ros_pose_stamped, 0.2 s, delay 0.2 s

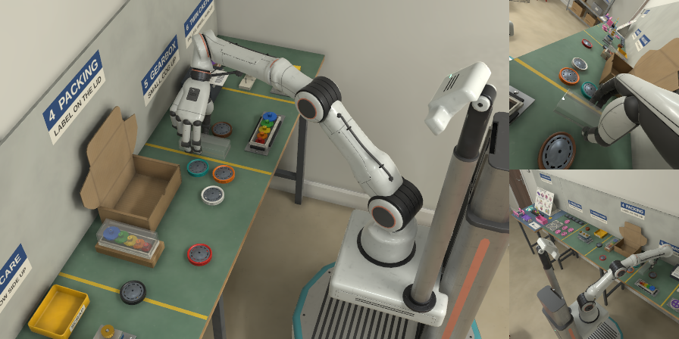R 684 -106 31, 0 4 -100, 1 100 4, 57, tips 21 27 177, 34 105 178, 9 105 178, -14 57 94, -31 55 85. Base. Camera 43 1178 1380, 23 -65 -72, -94 -33 -1
pose: {position: {x: 0.6844, y: -0.1061, z: 0.0308}, orientation: {x: 0.003, y: 1.000, z: 0.018, w: 0.001}}
gripper: {position: 0.0568}
thumb: {thumb_x: 0.0214, thumb_y: 0.0271, thumb_z: 0.1766}
index: {index_x: 0.0336, index_y: 0.1051, index_z: 0.1780}
middle: {middle_x: 0.0090, middle_y: 0.1052, middle_z: 0.1778}
ring: {ring_x: -0.0141, ring_y: 0.0570, ring_z: 0.0943}
little: {little_x: -0.0305, little_y: 0.0554, little_z: 0.0846}
base: {forward: 0.0000, left: 0.0000, turn_left: 0.000}

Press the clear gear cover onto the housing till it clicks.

pose: {position: {x: 0.6845, y: -0.1062, z: 0.0308}, orientation: {x: 0.003, y: 1.000, z: 0.018, w: 0.001}}
gripper: {position: 0.0380}
thumb: {thumb_x: 0.0229, thumb_y: 0.0494, thumb_z: 0.1723}
index: {index_x: 0.0327, index_y: 0.0944, index_z: 0.1762}
middle: {middle_x: 0.0087, middle_y: 0.0949, middle_z: 0.1749}
ring: {ring_x: -0.0141, ring_y: 0.0570, ring_z: 0.0901}
little: {little_x: -0.0295, little_y: 0.0564, little_z: 0.0806}
base: {forward: -0.0001, left: 0.0001, turn_left: 0.000}
